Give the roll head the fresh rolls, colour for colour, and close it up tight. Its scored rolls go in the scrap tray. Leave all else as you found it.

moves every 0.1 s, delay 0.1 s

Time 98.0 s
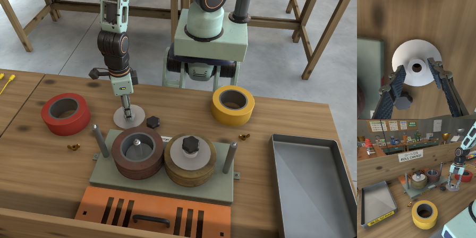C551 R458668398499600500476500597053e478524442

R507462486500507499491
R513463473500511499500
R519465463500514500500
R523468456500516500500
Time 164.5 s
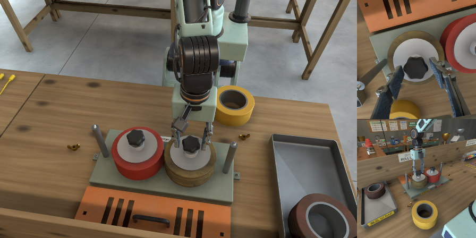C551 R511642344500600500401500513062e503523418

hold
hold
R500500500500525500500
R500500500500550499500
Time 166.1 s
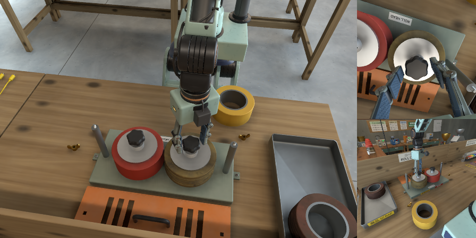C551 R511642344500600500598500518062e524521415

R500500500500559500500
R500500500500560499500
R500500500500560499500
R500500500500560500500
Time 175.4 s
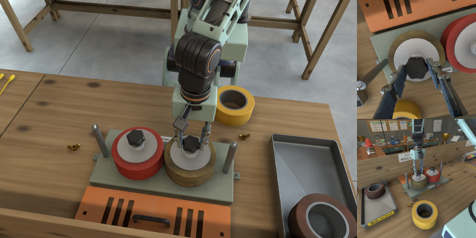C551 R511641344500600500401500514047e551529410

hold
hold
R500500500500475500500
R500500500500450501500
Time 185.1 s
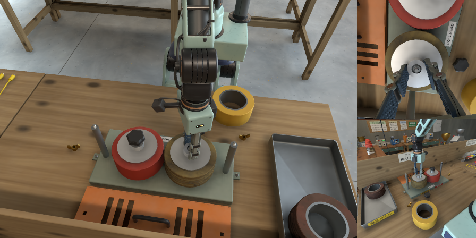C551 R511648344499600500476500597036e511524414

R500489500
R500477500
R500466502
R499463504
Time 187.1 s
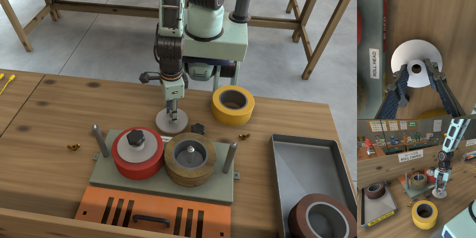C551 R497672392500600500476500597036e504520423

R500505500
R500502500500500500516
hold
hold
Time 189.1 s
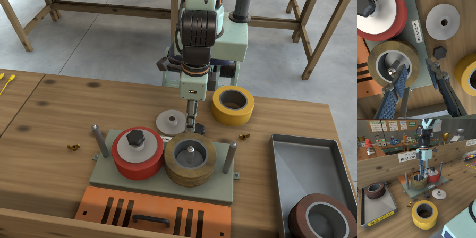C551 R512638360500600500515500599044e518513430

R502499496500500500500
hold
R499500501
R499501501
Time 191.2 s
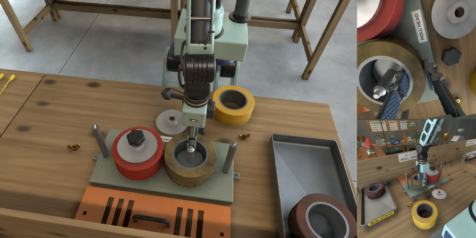C551 R513661359500600500516500599031e515522414

hold
hold
R500495500
R500491500
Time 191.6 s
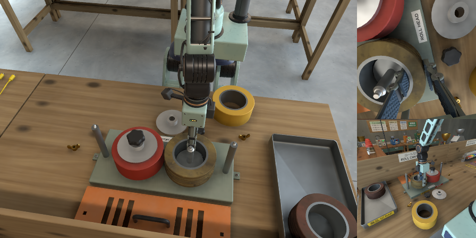C551 R513661360500600501516499599031e515522415

R500488499
R500486500
R500483500
R500480501
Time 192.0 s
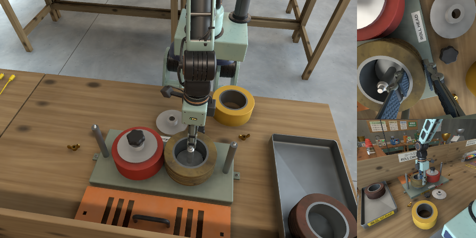C551 R513657359500600503515497599031e515521416

R499470501
R499457501
R500449499
R501446499
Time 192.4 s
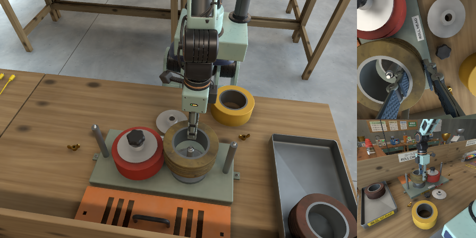C551 R513641359500600502516498599031e517515427

R504445500498499500500
R510445500
R521450499
R533457498
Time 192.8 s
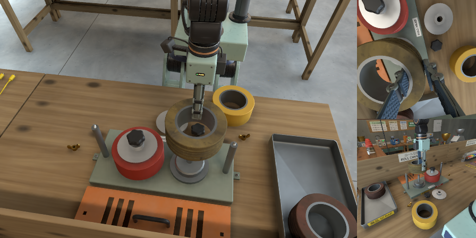C551 R518618359500600501515499599031e521510438

R543468498
R549476498
R551486499
R553491498
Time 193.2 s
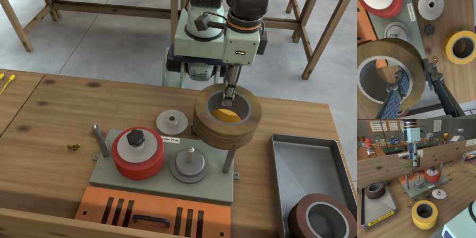C551 R538609358499600501515499599031e526509440

R553495498
R554497498
R553499498498499499500
R555500499
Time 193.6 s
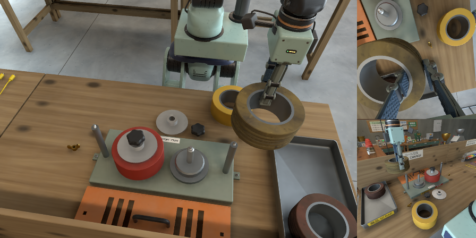C551 R561608357499600502515499599031e530511434

R553504499
R553508499
R550515498
R548521498498499499500
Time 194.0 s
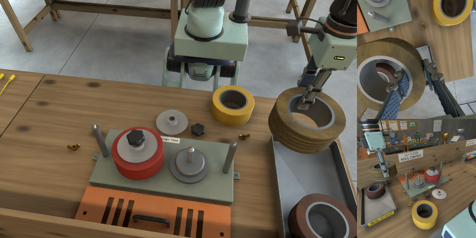C551 R584613356499600501514499599031e537516425

R542529499
R536535499
R527540499
R519542499
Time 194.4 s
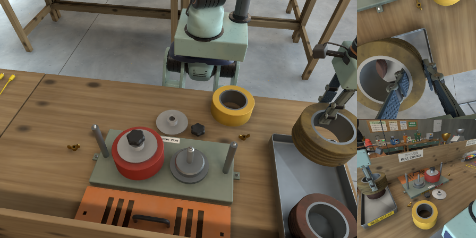C551 R600629356500600501513499599031e546524415

R511540499
R506535499
R502526500
R500517500
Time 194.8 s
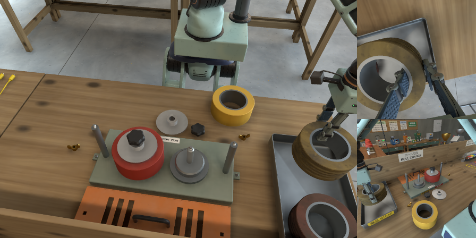C551 R604646355500600501513499599031e550530408

R499507500
hold
hold
hold
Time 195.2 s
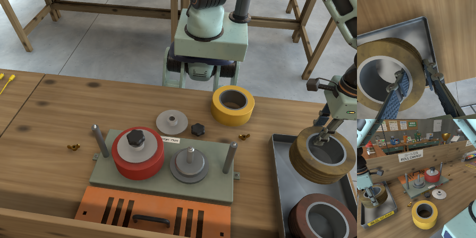C551 R604648355500600501513499599031e551531407

hold
hold
R500508498
R501519497497500500500
R501527498
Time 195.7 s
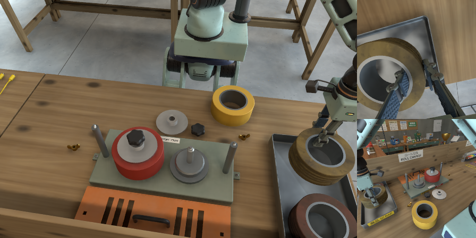C551 R604653355500600501513499599031e552533405

R500528499
R500526500
R500523500
R500516500
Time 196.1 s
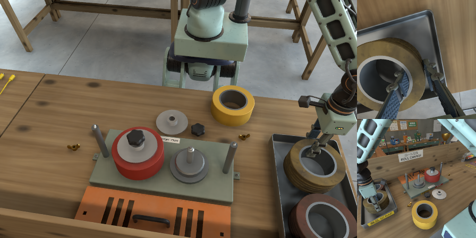C551 R604666354500600500513500599031e555539401

R499509500
R499505500
R500504500
R500503500
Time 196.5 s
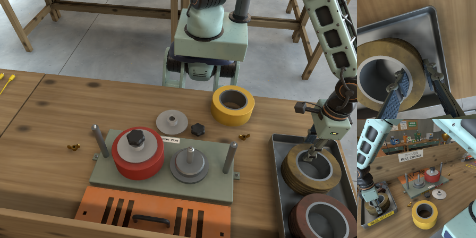C551 R604669354500600498514502599031e556540400

R500503500502500500513
hold
R499503500
hold
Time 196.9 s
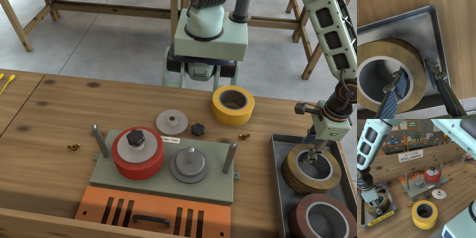C551 R604670354500600499514501599044e556541400

hold
hold
R500488501
R500474501
R499464501
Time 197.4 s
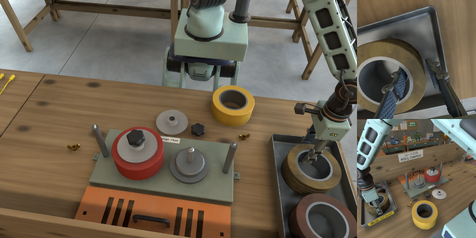C551 R604667354500600500513500599044e555538401

R498462501
R493468505
R485477510
R473488518
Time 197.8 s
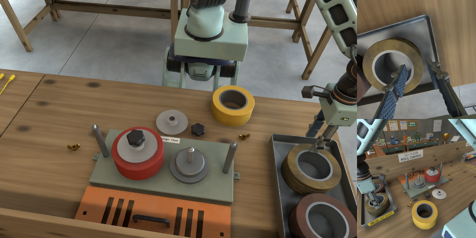C551 R602652356500600499513501599044e550530408

R464496524
R458501529
R454504532
R453506532
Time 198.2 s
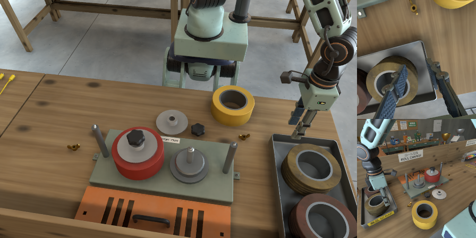C551 R586651367501600499514501599044e541520417

R452506532501501501500
R452506532
R453506531
R458505528
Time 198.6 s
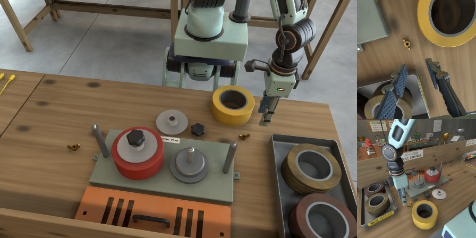C551 R565653382500600500514500599044e532514428

R465504524
R474503518500501501500
R481502513
R490501506
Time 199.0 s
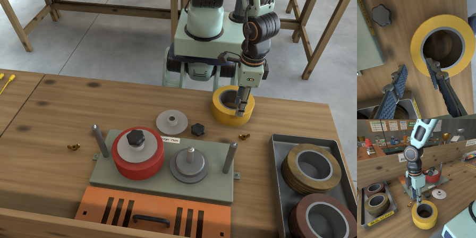C551 R551655391500600499515501599044e529511435

R497500502
hold
hold
R501510500501500500500
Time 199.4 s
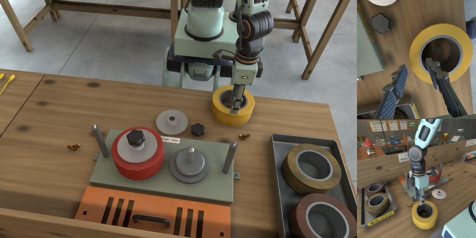C551 R550655392500600499515501599044e529511435

R501520499
R501527498
R500528500
R500523501
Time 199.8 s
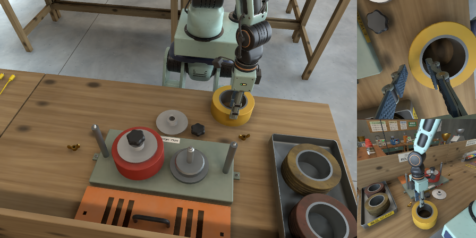C551 R550664392500600501515499599044e531516424

R500515500
R500507500
R500502500
hold
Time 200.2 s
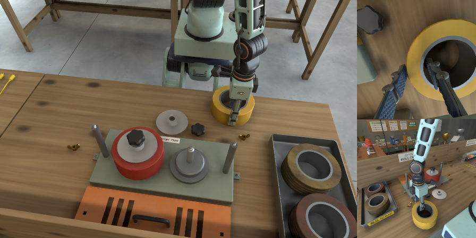C551 R550670392500600500515500599044e532518420

hold
R500500500500500500475
hold
hold
hold
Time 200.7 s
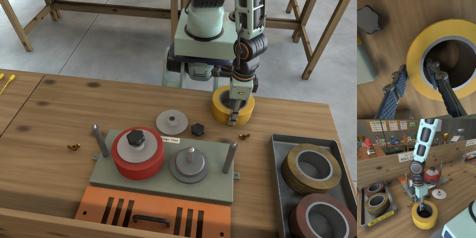C551 R550670392500600500515500599032e533518420

hold
hold
hold
hold
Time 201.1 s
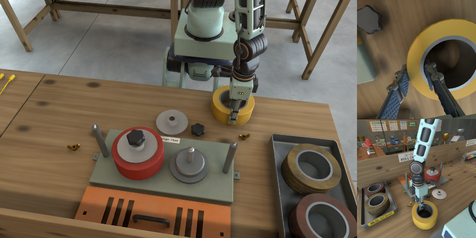C551 R550670392500600500515500599031e533518420

R500492500
R500483500
R499470499
R498461497
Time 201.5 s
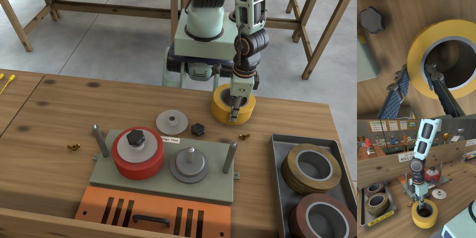C551 R550663392500600499515501599031e530514427

R495452492
R492448488
R488451481
R484458475
